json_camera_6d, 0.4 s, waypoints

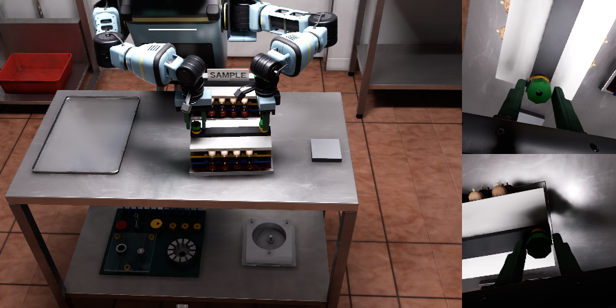R -113 -95 1663, 3 72 69, -100 5 -2, 39. L 108 -101 1657, 3 73 68, -9 -68 73, 39. Base. Camera 1228, -3 -73 -69
{"right": {"position": [-0.113, -0.095, 1.663], "rotation": [0.047, 0.688, -0.724, -0.999, 0.051, -0.016], "gripper": 0.039}, "left": {"position": [0.108, -0.101, 1.657], "rotation": [-0.995, 0.081, -0.050, -0.092, -0.679, 0.728], "gripper": 0.039}, "base": [0.000, 0.000, 0.000]}

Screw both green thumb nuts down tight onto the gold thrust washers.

{"right": {"position": [-0.113, -0.095, 1.662], "rotation": [0.737, 0.453, -0.502, -0.675, 0.521, -0.522], "gripper": 0.039}, "left": {"position": [0.108, -0.101, 1.657], "rotation": [-0.501, 0.602, -0.622, -0.865, -0.328, 0.379], "gripper": 0.039}, "base": [0.000, 0.000, 0.000]}
